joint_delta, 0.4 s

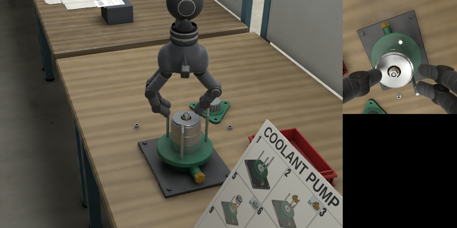R joints 31 131 -77 124 -40 10 6, 187 -791 160, 1 0 -100, 6 100 0, 53, tips 0 -39 166, 15 37 165, -15 36 165. Torso joints 745. Base. Camera -749 -729 752, 84 -3 -54, -3 -100 1

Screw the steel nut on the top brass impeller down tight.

R500501492488504507488481t500508493i500489495m500489495 B500500500
